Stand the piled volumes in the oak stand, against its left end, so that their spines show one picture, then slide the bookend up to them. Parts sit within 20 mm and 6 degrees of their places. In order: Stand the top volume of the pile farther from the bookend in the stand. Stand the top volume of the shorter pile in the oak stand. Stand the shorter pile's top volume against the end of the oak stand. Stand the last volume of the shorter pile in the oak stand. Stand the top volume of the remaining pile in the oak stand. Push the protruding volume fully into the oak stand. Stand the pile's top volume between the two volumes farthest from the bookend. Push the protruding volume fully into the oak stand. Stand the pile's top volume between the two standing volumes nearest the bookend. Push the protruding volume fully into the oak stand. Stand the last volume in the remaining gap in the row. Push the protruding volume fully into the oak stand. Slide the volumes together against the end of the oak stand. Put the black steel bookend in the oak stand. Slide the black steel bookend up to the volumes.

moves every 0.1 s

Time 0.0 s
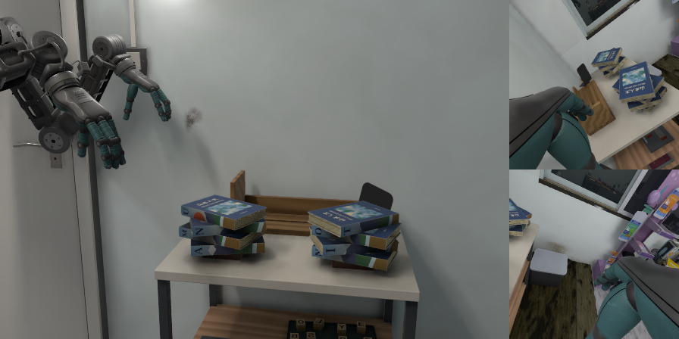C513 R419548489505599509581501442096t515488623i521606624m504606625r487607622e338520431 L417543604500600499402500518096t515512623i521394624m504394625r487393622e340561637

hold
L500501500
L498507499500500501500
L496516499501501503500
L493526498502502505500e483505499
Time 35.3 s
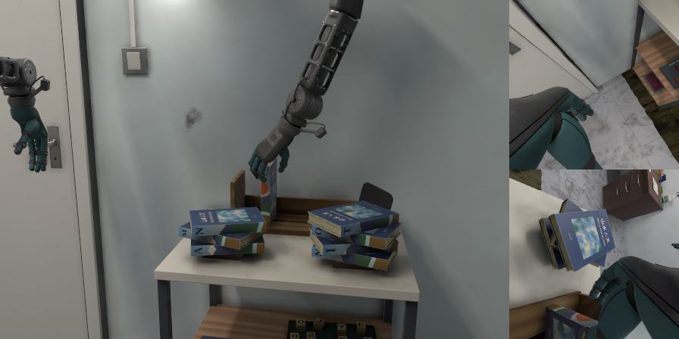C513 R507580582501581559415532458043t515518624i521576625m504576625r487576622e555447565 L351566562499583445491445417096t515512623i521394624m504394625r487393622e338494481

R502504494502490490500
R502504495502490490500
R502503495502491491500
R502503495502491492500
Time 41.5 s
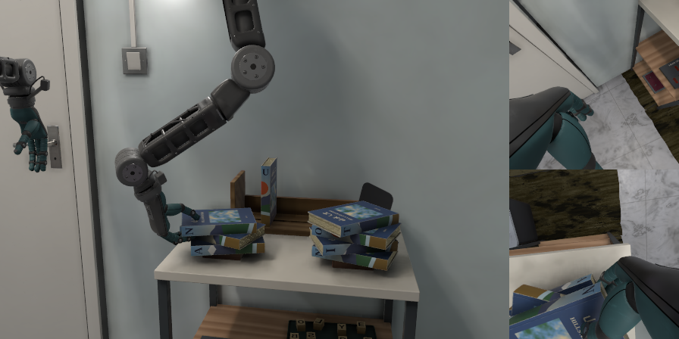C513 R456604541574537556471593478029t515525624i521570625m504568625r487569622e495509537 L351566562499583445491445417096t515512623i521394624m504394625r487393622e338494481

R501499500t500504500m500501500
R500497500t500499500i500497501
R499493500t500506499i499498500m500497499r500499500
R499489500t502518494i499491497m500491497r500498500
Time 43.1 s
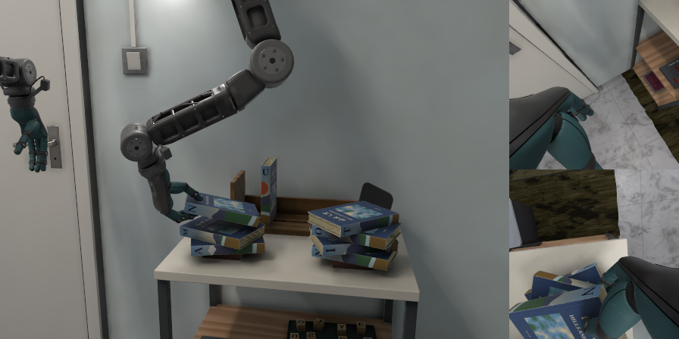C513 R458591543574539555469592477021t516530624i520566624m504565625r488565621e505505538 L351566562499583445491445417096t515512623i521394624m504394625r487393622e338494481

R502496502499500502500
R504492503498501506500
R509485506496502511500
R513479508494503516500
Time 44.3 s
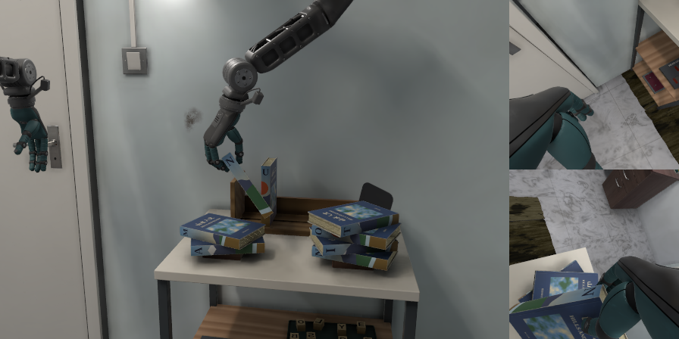C513 R483565552529589536413540471021t516530624i520566624m504565625r487565621e555452559 L351566562500583445491445417096t515512623i521394624m504394625r487393622e338494481

R536483501506504510500
R535485500506504509500
R535487500506505509500
R534488500506505509500t498532486i501483495
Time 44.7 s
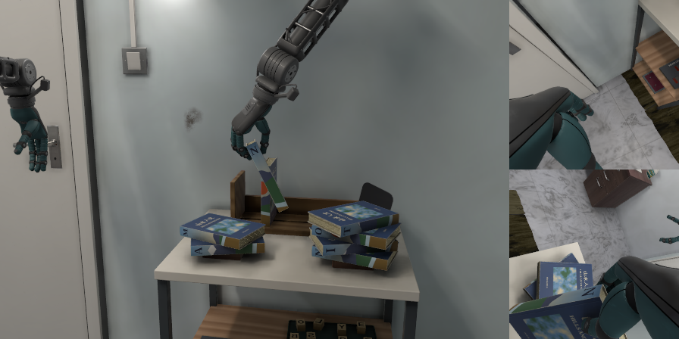C513 R498559553519589541406529480021t516530624i520566624m504565625r487565621e556434566 L351566562499583445491445417096t515512623i521394624m504394625r487393622e338494481

R537488500507505509500
R543487500508506511500
R548486500508507513500
R553487500509508515500
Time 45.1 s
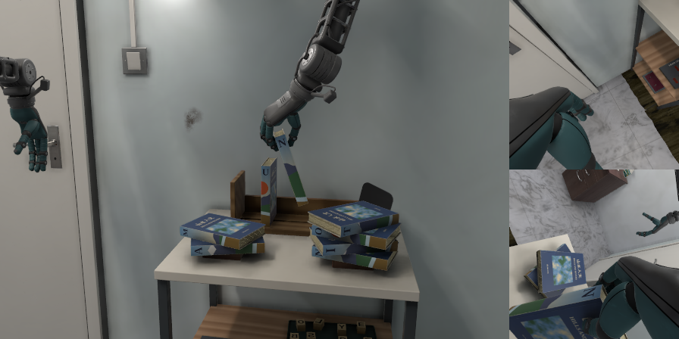C513 R515553553508587549401515491021t515529624i522565625m504565625r487566621e556426570 L351566562499583445491445417096t515512623i521394624m504394625r487393622e338494481

R555490499510508515500
R550493498510507514500i499485495
R541495499508506512500
R529497500506505508500
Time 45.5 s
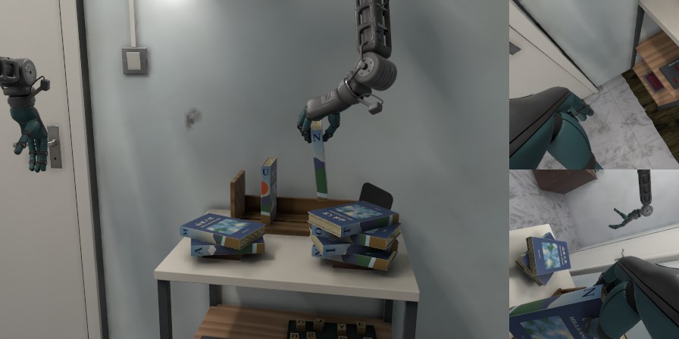C513 R534550553497581559400496501021t515529624i522565625m504565625r487566621e556432566 L351566562499583445491445417096t515512623i521394624m504394625r487393622e338494481

R519498500504503504500
R508499500502502502500
R502499500
hold
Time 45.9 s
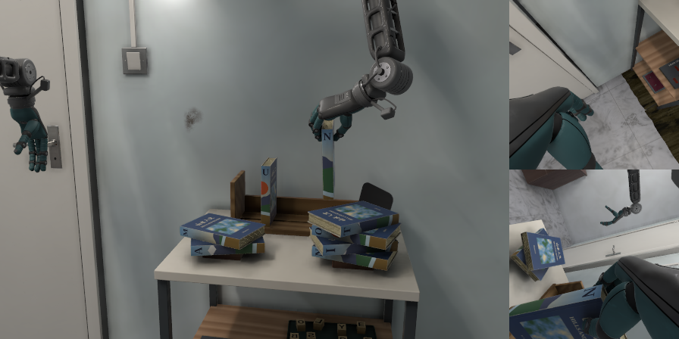C513 R541549553494578562401489505021t515529624i522565625m504565625r487566621e557434564 L351566562499583445491445417096t515512623i521394624m504394625r487393622e338494481

hold
R501500501500500500500
R501501501499500501500
R500501501498500502500
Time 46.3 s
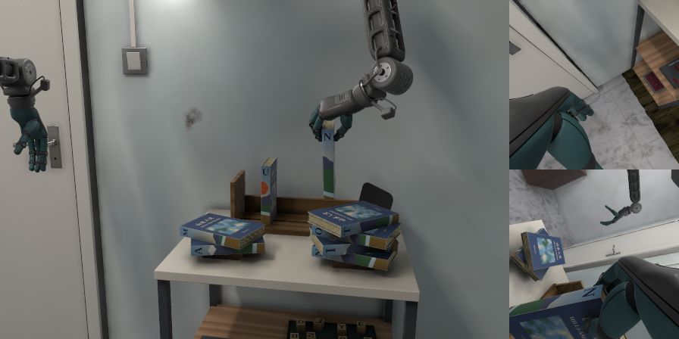C513 R541550553494579561401488505021t515529624i522565625m504565625r487566621e557434564 L351566562499583445491445417096t515512623i521394624m504394625r487393622e338494481

R500501502497500502500
R502501504496500503500
R503502508496500503500
R503504516497500502500
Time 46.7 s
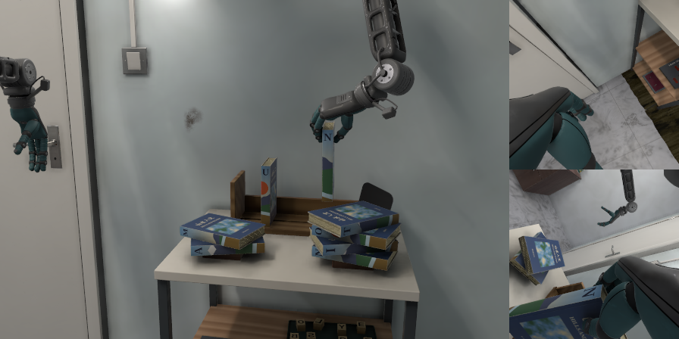C513 R541551555490582557401484505021t515529624i522565625m504565625r487566621e557434565 L351566562499583445491445417096t515512623i521394624m504394625r487393622e338494481

R504507525
R506512534500500501500
R508517537
R507523537500501500500
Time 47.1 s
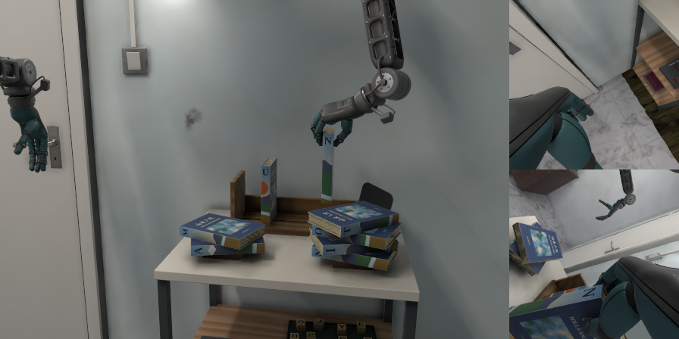C513 R544556568489582556402483506021t514529624i522565625m504565625r487566621e556435565 L351566562499583445491445417096t515512623i521394624m504394625r487393622e338494481

R507527534
R506531532
R506532530
R506532528
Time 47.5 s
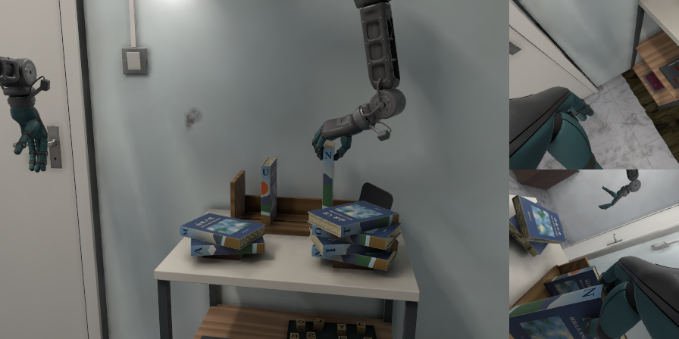C513 R546568580489582555402483506021t514529624i522565625m504566625r487567621e556446561 L351566562499583445491445417096t515512623i521394624m504394625r487393622e338494481

R506530524
R504525518
R502519510
R501511504
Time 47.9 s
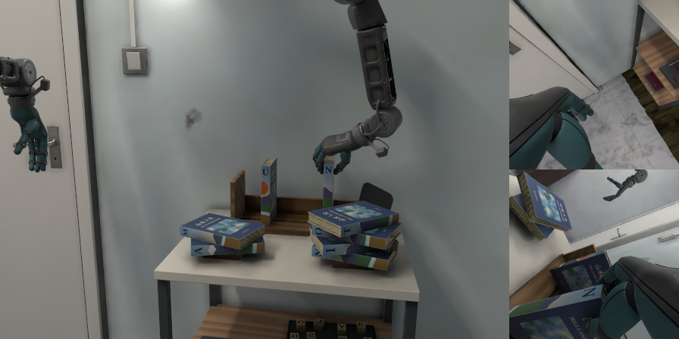C513 R548581590489583555402483506021t514529624i522565625m504566625r487567621e552459559 L351566562499583445491445417096t515512623i521394624m504394625r487393622e338494481

R501506501t500525491i499489497m501491497
R501503500t500509498i500496499m500497499r500499500
Rt500499500i500501500m500501500r500501500
Rt500497500i500503500m500503500r500504500
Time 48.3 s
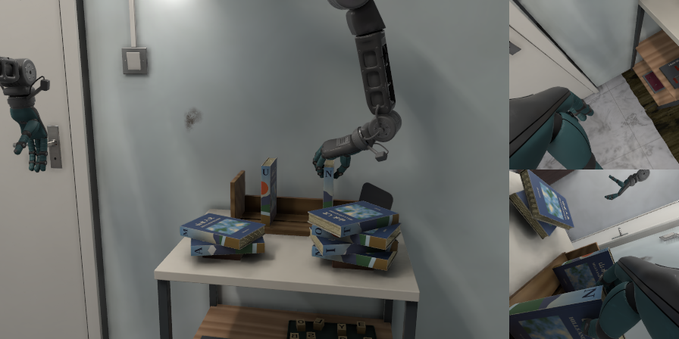C513 R548583590489583555402483506023t515528624i522565625m504566625r487567621e551461558 L351566562499583445491445417096t515512623i521394624m504394625r487393622e338494481

Rt499496499i500505500m500505500r500506500
Rt499493500i500508501m500507500r500506500
Rt500495500i500505501m500504500r500502500
Rt500498500i499501500
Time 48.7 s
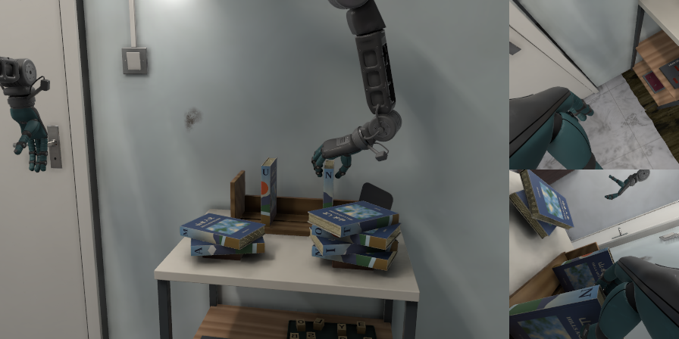C513 R548582590489582556402483506035t514522624i522573625m504572625r487573621e552461558 L351566562499583445491445417096t515512623i521394624m504394625r487393622e338494481

R500499499t501498500i499501500m500502500r500502500
R499496495
R498491489
R497485481
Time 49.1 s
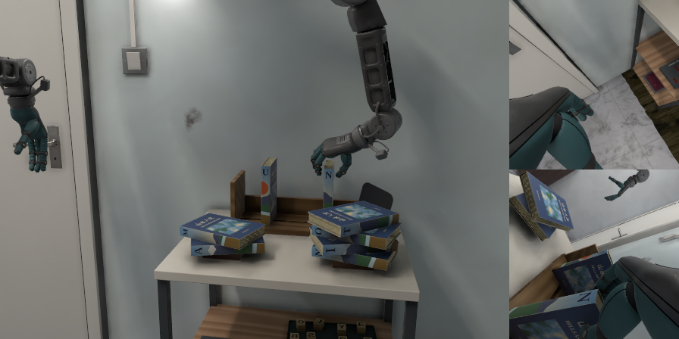C513 R547581588489582556402483506040t515520624i521574626m504574625r487575622e553458558 L351566562499583445491445417096t515512623i521394624m504394625r487393622e338494481

R495480476
R496482478
R497488485
R498494493
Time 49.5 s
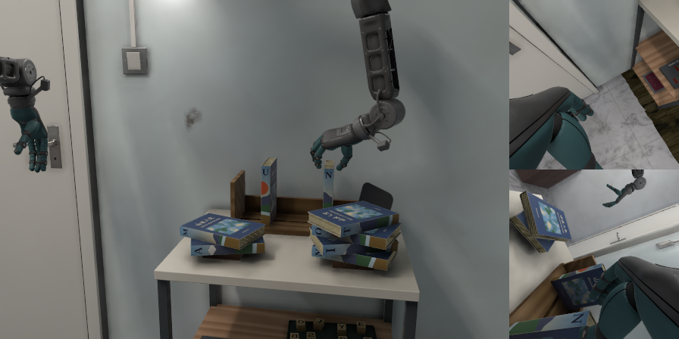C513 R546574579490583556402483506040t515519624i521574626m504575625r487575622e555450559 L351566562499583445491445417096t515512623i521394624m504394625r487393622e338494481

hold
hold
hold
R497502498499498498500t500498500i500502500m500501500r500501500
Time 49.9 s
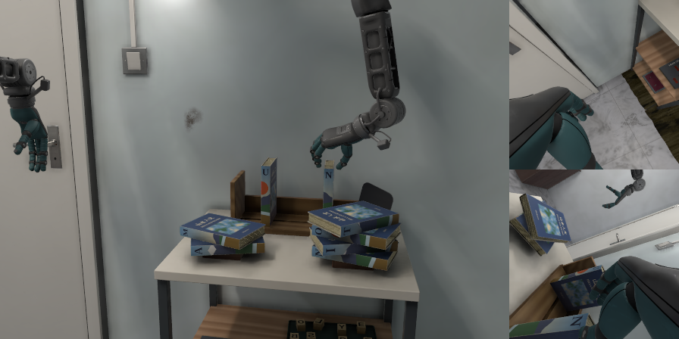C513 R546573579490583555402484506040t515519624i521574626m504575625r487575622e555450559 L351566562499583445491445417096t515512623i521394624m504394625r487393622e338494481

R493504495499496494500
R489506490500493490500i500501500r500501500
R485509486500490486500
R480512482499487481500
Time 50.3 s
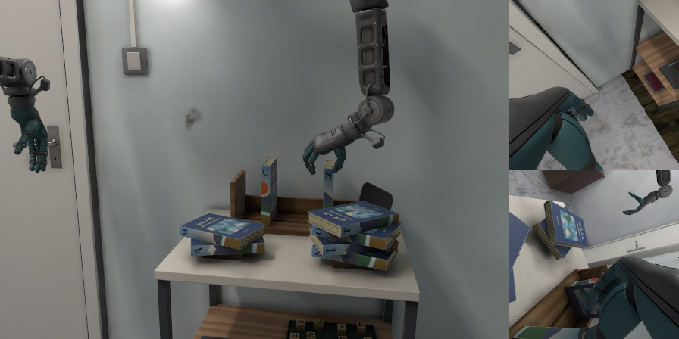C513 R541577574498584555400501494043t515518624i521576626m504576625r487576622e556447560 L351566562499583445491445417096t515512623i521394624m504394625r487393622e338494481

R477513480499486479500
R476513479499485478500
R477514479499485478500
R480512482499486481500
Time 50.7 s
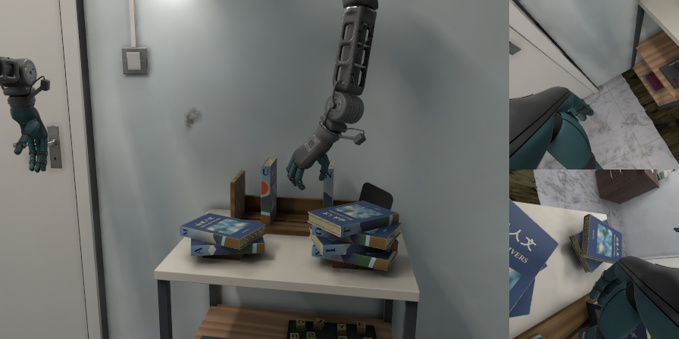C513 R532582567512583555407529476043t515518624i521576626m504576625r487576622e556444561 L351566562499583445491445417096t515512623i521394624m504394625r487393622e338494481

R483510484499488485500
R484509487499490486500
R485508486499491487500
R485508487500491487500
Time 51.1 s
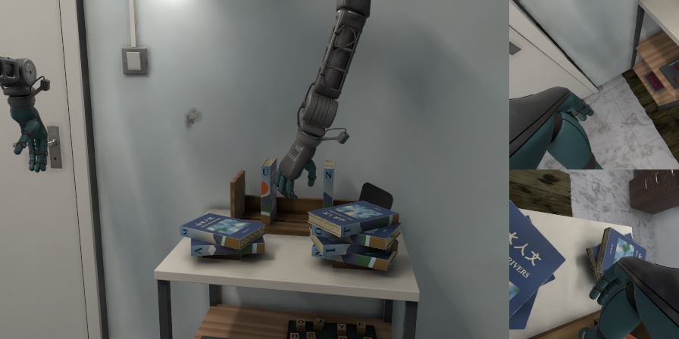C513 R525586559522580557422549461043t515518624i521576626m504576625r487576622e556448558 L351566562499583445491445417096t515512623i521394624m504394625r487393622e338494481

R487508488500491487500
R486509487499490486500
R484511484499489484500
R481513482499488482500
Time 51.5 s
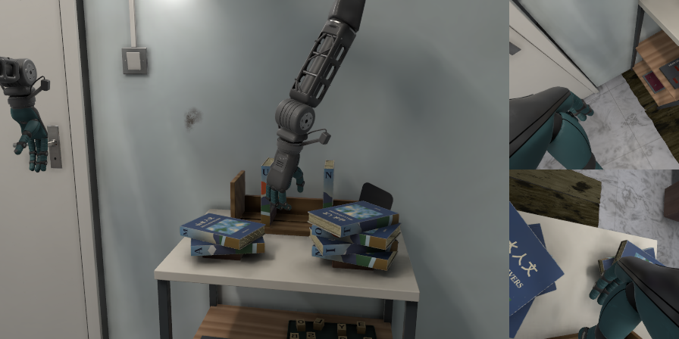C513 R519590554530574560441564450043t515518624i521576626m504576625r487576622e554456555 L351566562499583445491445417096t515512623i521394624m504394625r487393622e338494481

R482512481499487482500e488532493
R484510483499488483500e487530493
R488508488499491487500
R491506492499494492500
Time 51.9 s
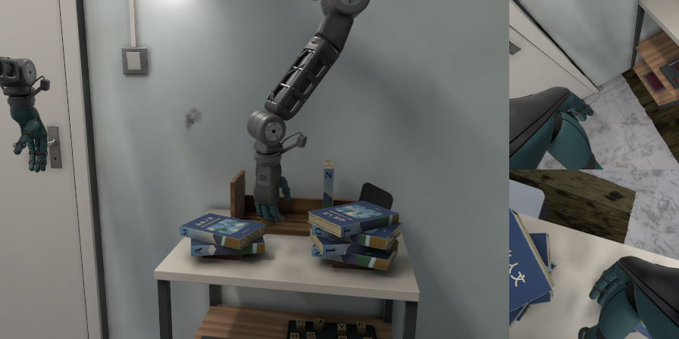C513 R513594548536568564463573443043t515518624i521576626m504576625r487576622e549468551 L351566562499583445491445417096t515512623i521394624m504394625r487393622e338494481

R496503497500497496500
hold
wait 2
R500500500
R499500499
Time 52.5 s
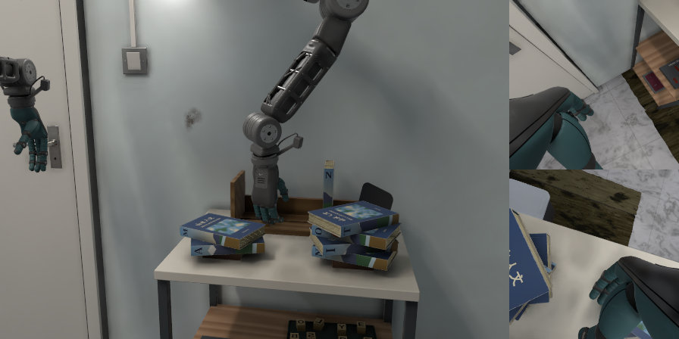C513 R512594547536567565467574442043t515518624i521576626m504576625r487576622e547470550 L351566562499583445491445417096t515512623i521394624m504394625r487393622e338494481

R498500499e499502507
R497501499e498504514
Re497504517
R501500500e497503516
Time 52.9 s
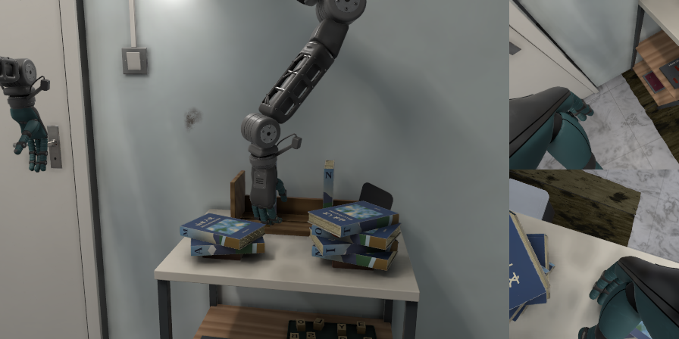C513 R511595547536567565467574442043t515518624i521576626m504576625r487576622e547472555 L351566562499583445491445417096t515512623i521394624m504394625r487393622e338494481

R503500500e498502514
R503500501e499501510
Re499500506
hold
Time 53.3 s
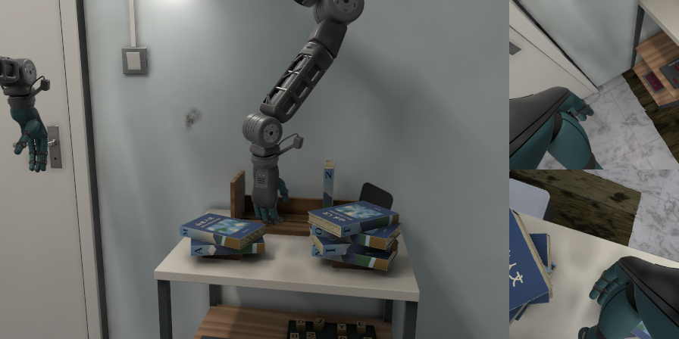C513 R512594547536567565467574442043t515518624i521576626m504576625r487576622e546472559 L351566562499583445491445417096t515512623i521394624m504394625r487393622e338494481

hold
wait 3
R499500499500501500500
R497500499e498503508
R497501498e495505515
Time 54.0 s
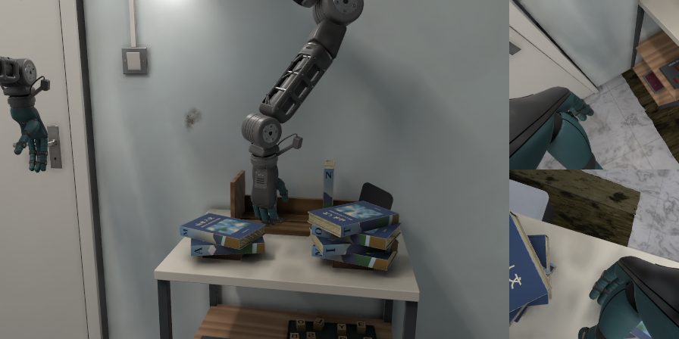C513 R511595546537567565467574442043t515518624i521576626m504576625r487576622e545473560 L351566562499583445491445417096t515512623i521394624m504394625r487393622e338494481

R498501500e494505517
R501500500e495503517
R502499501e496502516
R503499501e497501512
